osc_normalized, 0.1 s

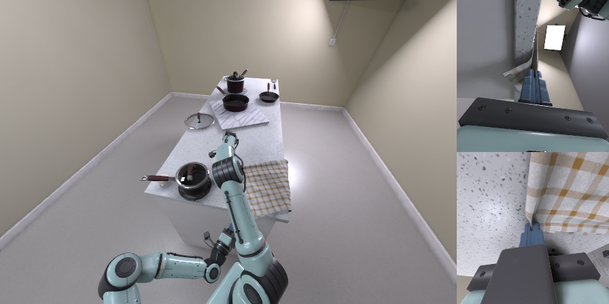R 416 -468 920, 5 21 -98, -96 27 1, 3. L 176 -312 905, 19 -98 10, -6 9 99, 2. Camera 10 -61 1624, 48 -54 -69, -75 -67 0

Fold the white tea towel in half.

[0.000, 0.000, 0.000, 0.000, 0.000, 0.000, 0.89, 0.000, 0.000, 0.000, 0.005, 0.002, -0.001, 1.00]
